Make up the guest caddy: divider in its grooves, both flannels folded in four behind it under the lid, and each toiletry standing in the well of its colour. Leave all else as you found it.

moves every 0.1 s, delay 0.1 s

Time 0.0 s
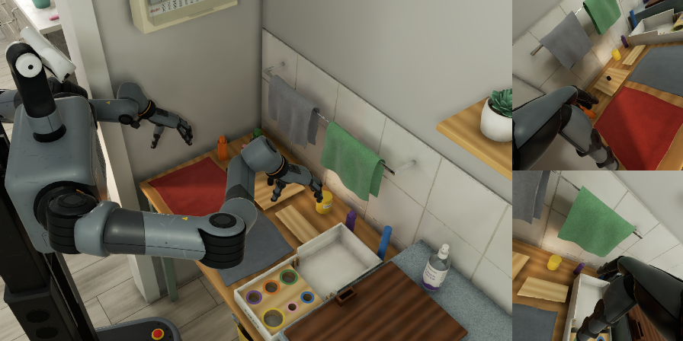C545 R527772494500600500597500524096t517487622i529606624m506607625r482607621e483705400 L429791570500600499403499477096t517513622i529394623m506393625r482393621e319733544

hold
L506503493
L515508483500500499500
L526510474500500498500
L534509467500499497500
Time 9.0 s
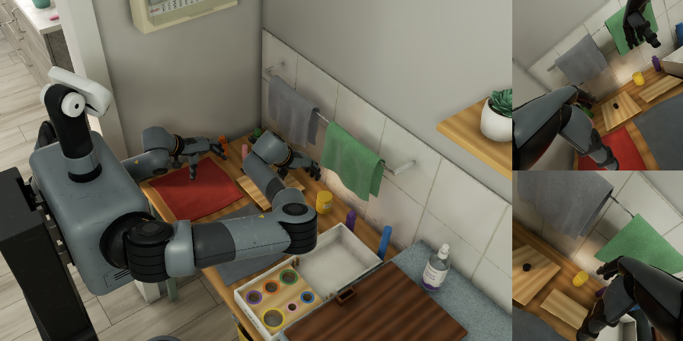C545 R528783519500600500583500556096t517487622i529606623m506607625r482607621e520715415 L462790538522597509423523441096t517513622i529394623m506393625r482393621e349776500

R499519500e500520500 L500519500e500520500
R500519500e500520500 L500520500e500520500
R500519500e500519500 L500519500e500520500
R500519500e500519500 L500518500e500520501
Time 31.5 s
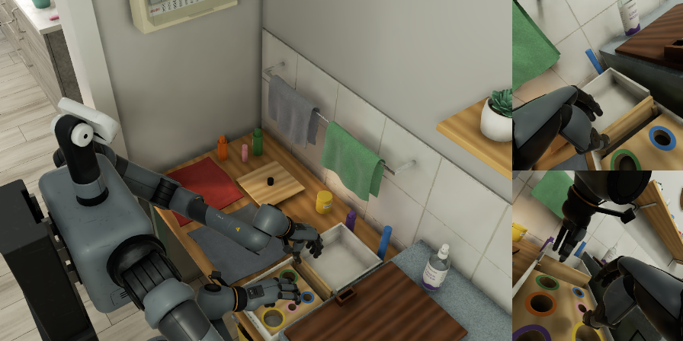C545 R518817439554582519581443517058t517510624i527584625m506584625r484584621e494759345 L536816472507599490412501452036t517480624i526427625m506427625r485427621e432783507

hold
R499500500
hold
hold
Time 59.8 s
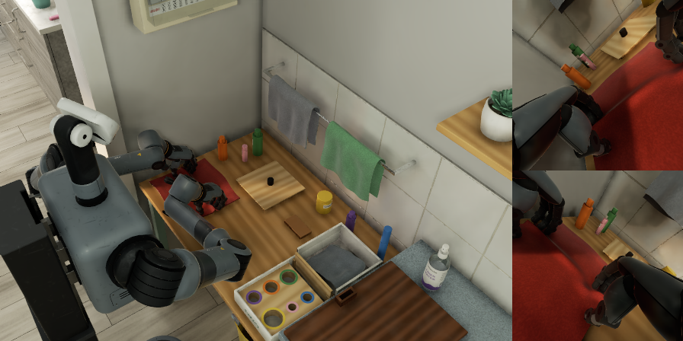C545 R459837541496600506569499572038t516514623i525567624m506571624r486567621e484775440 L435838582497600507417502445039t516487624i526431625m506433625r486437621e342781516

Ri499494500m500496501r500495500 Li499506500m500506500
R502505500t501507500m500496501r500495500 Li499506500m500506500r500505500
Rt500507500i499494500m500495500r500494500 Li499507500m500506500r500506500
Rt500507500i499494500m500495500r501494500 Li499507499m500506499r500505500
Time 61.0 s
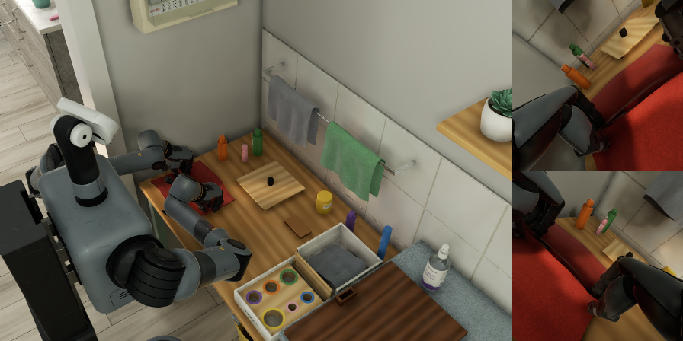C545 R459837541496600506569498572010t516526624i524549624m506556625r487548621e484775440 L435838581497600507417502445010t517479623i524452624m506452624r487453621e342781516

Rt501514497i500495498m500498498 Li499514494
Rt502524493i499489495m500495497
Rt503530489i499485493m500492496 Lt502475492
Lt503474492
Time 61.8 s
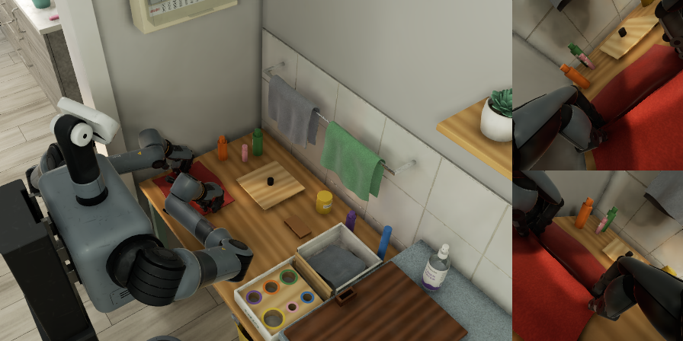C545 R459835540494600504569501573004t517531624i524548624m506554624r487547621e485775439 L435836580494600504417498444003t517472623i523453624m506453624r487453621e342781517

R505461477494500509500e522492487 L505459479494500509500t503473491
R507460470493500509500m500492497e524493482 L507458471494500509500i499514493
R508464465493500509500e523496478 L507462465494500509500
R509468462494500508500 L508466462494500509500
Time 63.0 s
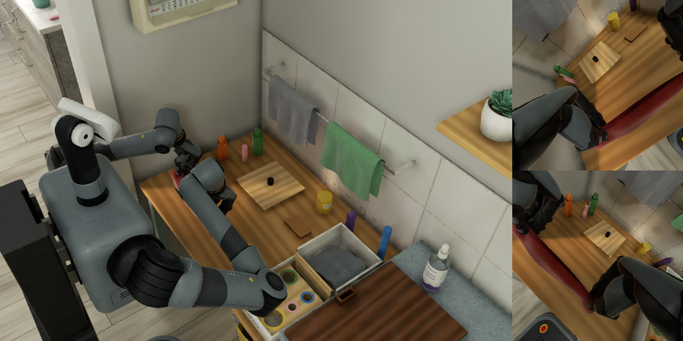C545 R466801504467593485564533569003t517531624i524548624m506552624r487547621e505772414 L441801545467594486422465448003t517472623i523453624m506453624r487453621e353776532

hold
hold
hold
hold
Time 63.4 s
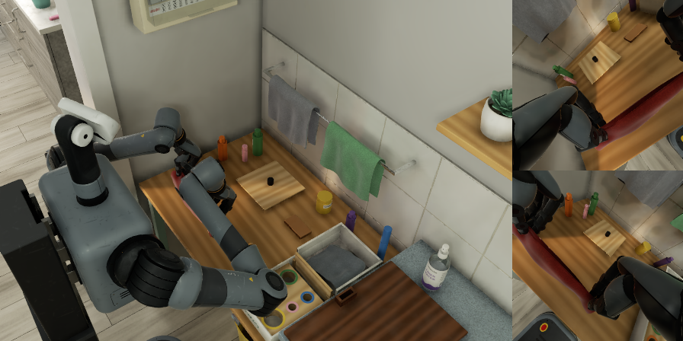C545 R466801504467593485564534569003t517531624i524548624m506552624r487547621e505772414 L442801545467593486422465448003t517472623i523453624m506453624r487453621e353776532

hold
hold
R505512503500500499500e501499498 L505512503500500499500
R511523507502500497500e501500495 L511523507502500498500
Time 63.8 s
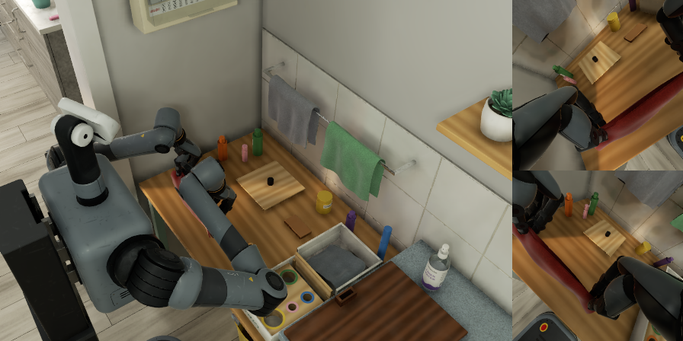C545 R466801505467593485564534569003t517531624i524548624m506552624r487547621e505772414 L442801545468594486422465448002t517472623i523453624m506453624r487453621e353776532

R520527512503500495500e501501495 L520527514504500495500
R528527517504500494500e501500497 L528526519505500493500
R531526519505500493500e501499499 L531526520505500493500
R531526519506501493500 L530526520505500492500
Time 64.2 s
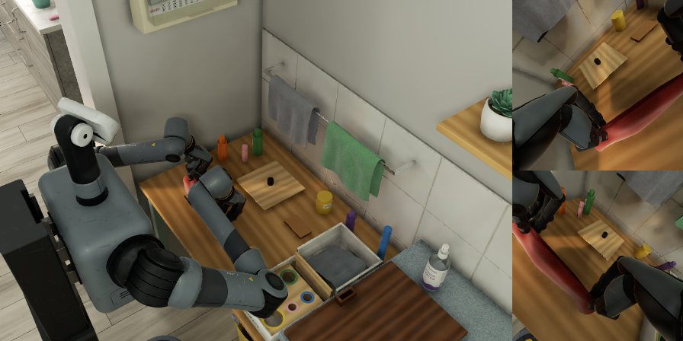C545 R476813511474596489566526571003t517531624i524548624m506552624r487547621e505772413 L451813551474596491420473446002t517472623i523453624m506453624r487453621e356778532

R529527518505500493500 L528527519505500492500
R525528516505500493500 L525528516505500493500
R521528513505500494500 L521528514504500494500
R518526511504500495500 L517526512503501495500
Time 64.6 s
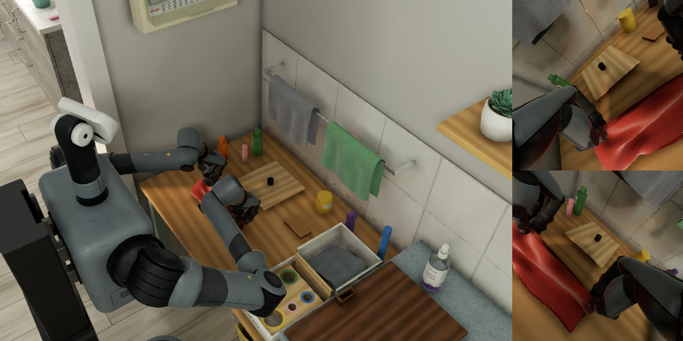C545 R488825519484599496568514572003t517531624i524548624m506552625r487547621e504773414 L463825559483599497418484445003t517471623i524452624m506452624r487453621e362782532

R515522509503500496500 L513522509503501495500
R512518506502500497500 L510518507503500496500t502475492i499515493m500508496r500499500
R506511503t502521493i499493497m500498498r499506501 L505511504t502482495i499506497m500501498r499494500
Rt501505498i501509501m500509500r499517502 L502504501t500495498i501489501m500488500r498483502
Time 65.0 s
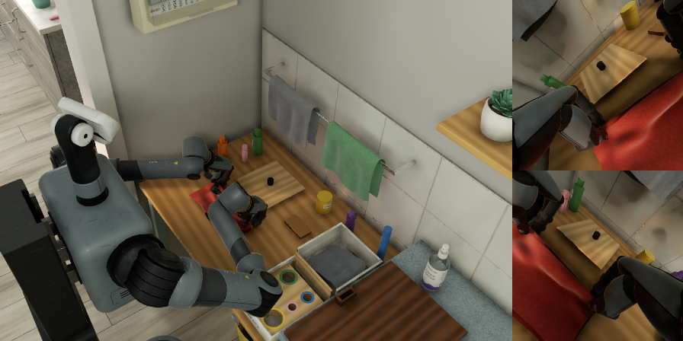C545 R494834522489599499569508572003t517531624i524549624m506553625r487548621e502775416 L469834563488599500417491445003t517471623i524452624m506452625r487452621e366785530

Rt500494499i502519500m500515500r498519500 Lt500504500i502481501m500484500r498482500
Rt500490500i502519500m500513499 Lt500507500i502482500m500481500r499488499
Ri501515499m500510499r499508499 Lt500509501i501486499m500487500r499492499
Ri501506500m500504500 Lt500504501i501494500m500494500
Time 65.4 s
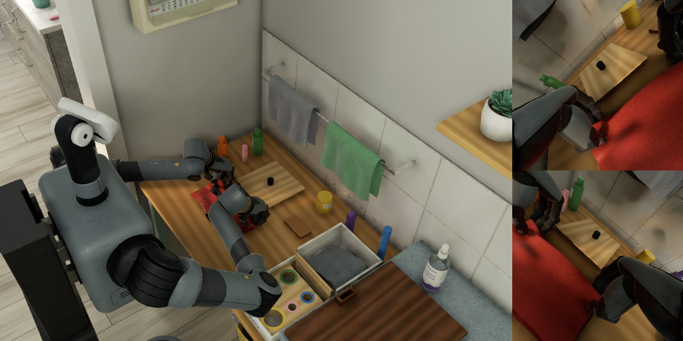C545 R494834523489599499569508572026t517526623i525568625m506568624r486567621e502775416 L469835563489599501417491445025t517475623i525433625m506433625r486434621e366785530

Rt500499500i500501500 Li500499500
R500497500i500499500r500501500 L500497500t500499500
R499485499e506494499 L498486500r500499500
R497472499501498500500t500497500i500502500m500502500r500503500e509490499 L497473501500499499500
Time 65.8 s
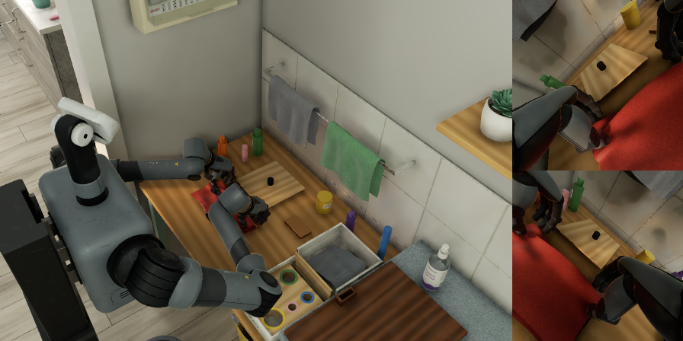C545 R494833523489599499569508572031t517523623i526571625m506570625r485570621e502775416 L469834563489599501417491445031t517477624i526430625m506429625r485430621e366785530

R494469503501492499500t500493500i501506500m500507500r499507500e510487500 L494464511501495498500
R491474508501486499500m500506500 L491460522503492497500
R490477512501482499500t500496500 L489459529504489495500
R491479512501481499500 L485460530504487494500
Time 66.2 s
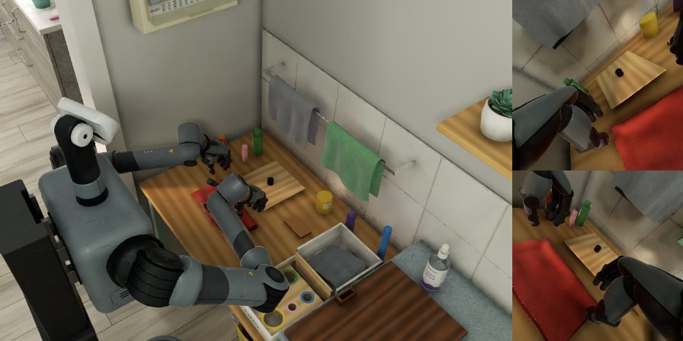C545 R491821525490600500557506582042t517517623i526576625m506576625r485576621e506770416 L466818569493600503422496438030t517476624i526430625m506429625r485430621e364782532

R491481511501481499500i500501500 L480462525504485494500
R491484510501481499500 L477464517505485493500
R490488510501481499500 L475467513505485493500
R490493509501482499500 L476473510505486494500
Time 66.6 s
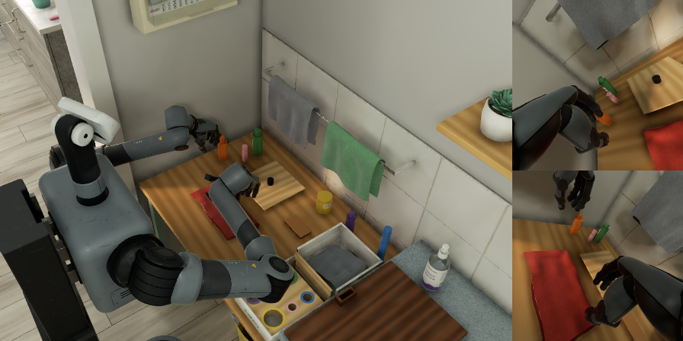C545 R487813529493600499531504595044t517516623i526577625m506577625r485577621e509764419 L458801579502600509438508422030t517476624i526430625m506429625r485430621e359780532

R489498509501481499500 L482480507504489496500
R490503508501481499500e503490507 L488486505502492497500
R490507507502481499500e502491507 L494493503e496498500
R490510506502482499500
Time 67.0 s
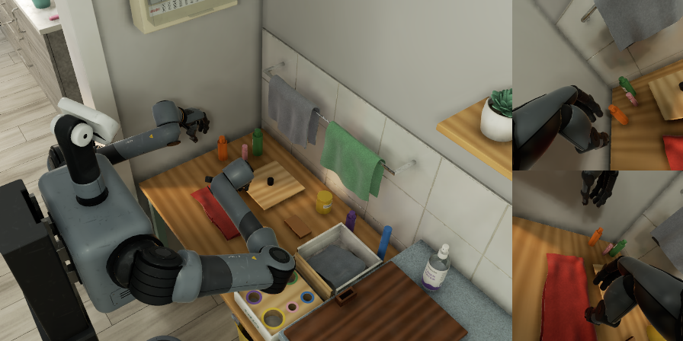C545 R482813533495600498503502600044t517516623i526577625m506577625r485577621e510760422 L451793583507599514451516414030t517476624i526430625m506429625r485430621e355781528

R489513505501482499500
R490514505501481499500
R489515506501481499500
R490515506501482499500
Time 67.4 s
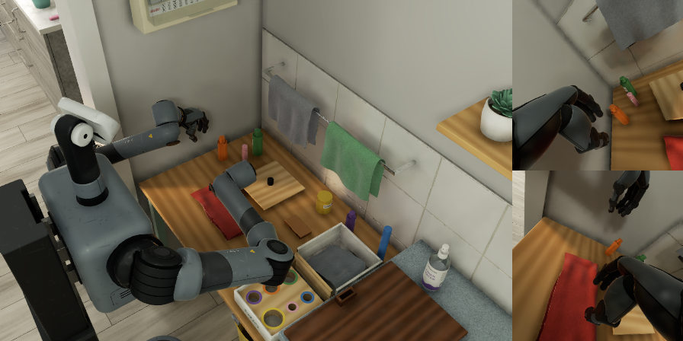C545 R478819535497600499475500597044t517516623i526577625m506577625r485577621e509758426 L451793583506599514451516414030t517476624i526430625m506429625r485430621e354780529

R489514505502481499500
R490514505502482499500
R492511504501486499500
R494507503501491499500
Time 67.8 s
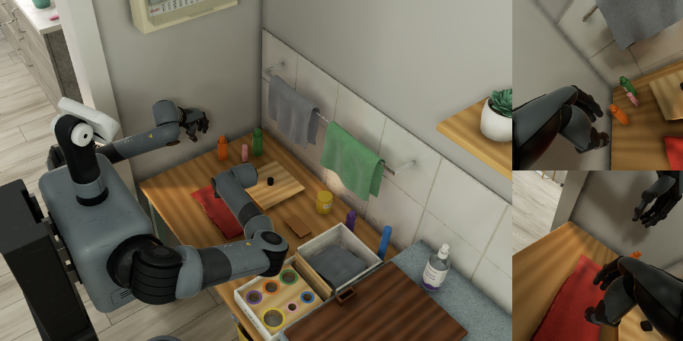C545 R473825538499600501450499587044t517516623i526577625m506577625r485577621e506757432 L451793583506599514451516414030t517476624i526430625m506429625r485430621e354780529

R497503501500495499500
R499502500
hold
hold
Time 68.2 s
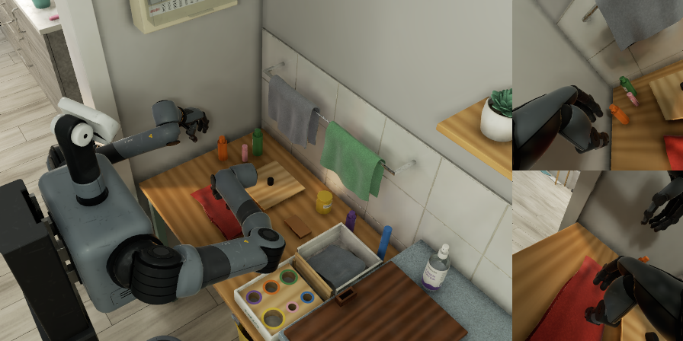C545 R472827538500600501444499583044t517516623i526577625m506577625r485577621e504757434 L451793583506599514451516414030t517476624i526430625m506429625r485430621e354780529

hold
R500507501500501500500
R500515503500502500500
R500518504500502500500
R500518503
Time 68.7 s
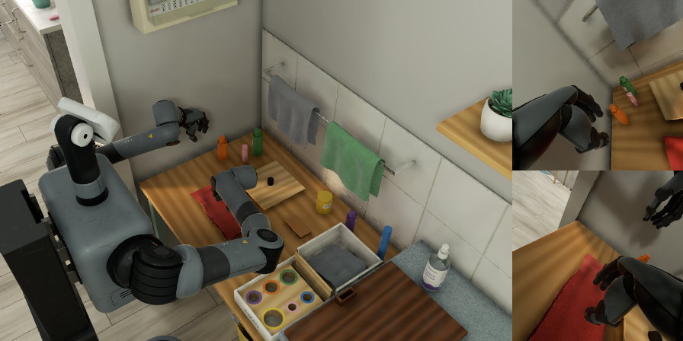C545 R472830539500600501446499584044t517516623i526577625m506577625r485577621e503759435 L451793583506599514451516414030t517476624i526430625m506429625r485430621e354780529

R500516501500501500500
R499512500 L500499500501500500500
R500506500
hold
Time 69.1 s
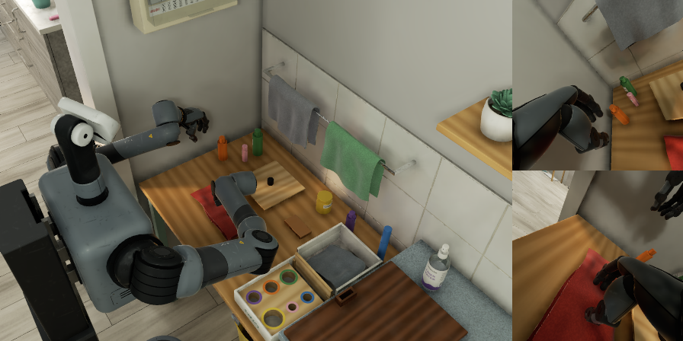C545 R472836540500600501447499585044t516516623i526576624m506576624r485577621e500762436 L451793583506599515451516414030t517476624i526430625m506429625r485430621e354780529

R500504500500500500500t500505500i500496500m500496500r500495500
L501501501
Ri500496500m500496500r500495500
Rt501505500i500496500m500496500r500495500
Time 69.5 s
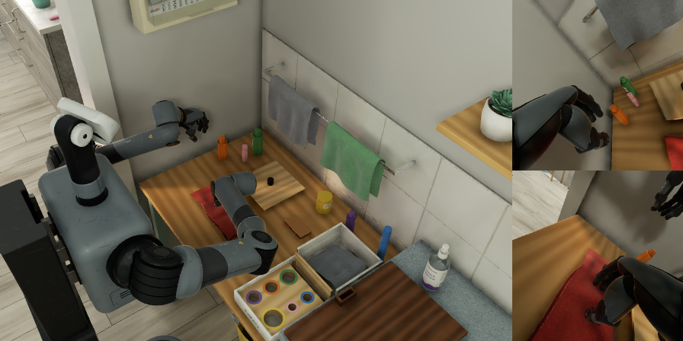C545 R472836540500600501447499585040t516517624i526574624m506574624r485573621e500762436 L451793583506599515451516414030t517476624i526430625m506429625r485430621e354780529

Rt501505500i500496500m500496500r500495500
Ri500496500m500496500r500495500
Rt501506500i500496500m500496500r500495500
Ri500495500m500496500r500495500
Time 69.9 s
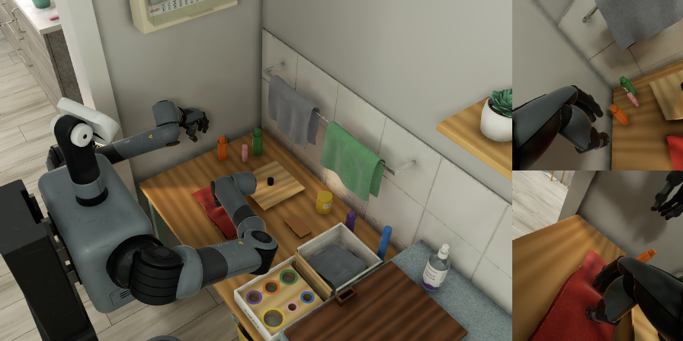C545 R472836540500600501447499585034t516519624i526570625m506570624r486568621e500762436 L451793583506599515451516414030t517476624i526430625m506429625r485430621e354780529

Rt500506500i500495500m500496500r500495500
Rt500506500i500495500m500496500r500495500
Rt500507500i500495500m500496501r500495500
Rt500507500i499495500m500496501r500495500
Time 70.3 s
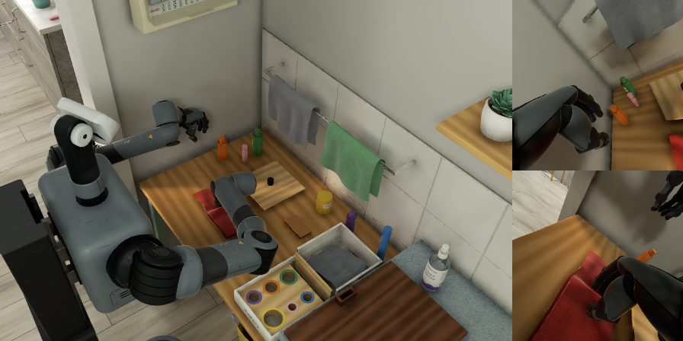C545 R472836540500600501447499585026t516523624i525566625m506565624r486561621e500762436 L451793583506599515451516414030t517476624i526430625m506429625r485430621e354780529

Rt501508499i499494500m500495500r500495500
Rt501508500i499494500m500494500r500495500
Rt501508500i499493500m500494500r500495500
R501505498t500507499i499493499m500494499r500494500
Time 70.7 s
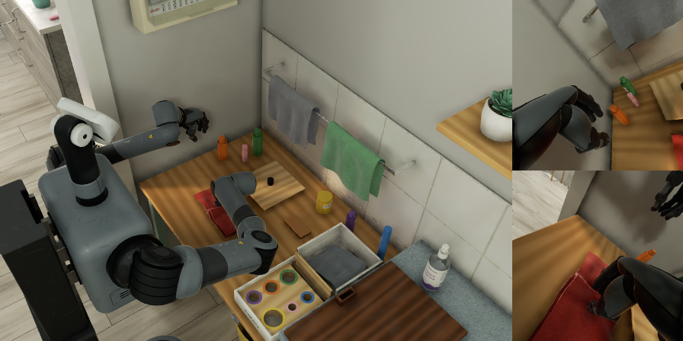C545 R472836540500600501447499585015t516529624i525560625m506560625r487555621e500762436 L451793583506599515451516414030t517476624i526430625m506429625r485430621e354780529

Rt500503499i499492499m500493499r501494500
hold
Ri500498499m500496499
Rt502515496i499492497m500497498
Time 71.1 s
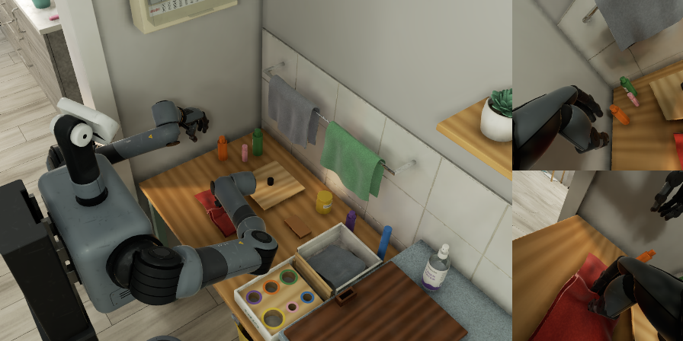C545 R472836540500600502447498585010t516529625i524555626m506555625r487549621e500762436 L450793583506599515451516414030t517476624i526430625m506429625r485430621e354780529

Rt503525493i499487495m500494497
Rt504532488i499483493m500492496
R501497499e503495500
R501484499t504530488i499484493m500492496
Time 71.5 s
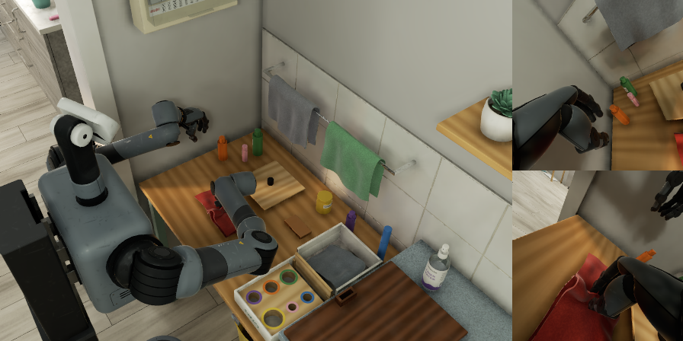C545 R472836540500600502447499585005t516532624i524553625m506554624r487548621e500762436 L451793583506599515451516414030t517476624i526430625m506429625r485430621e354780529

R501467500
R500453500i499484493
R500447499
R500447499e513475498
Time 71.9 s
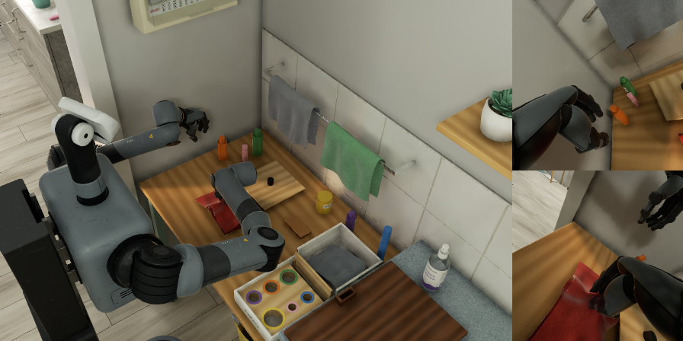C545 R472823540500600501447499585004t516533624i524553625m506554624r487548621e505756435 L451793583506599515451516414030t517476624i526430625m506429625r485430621e354780529

R503448498e513474496
R509451494e513476492
R519456487
R530466479
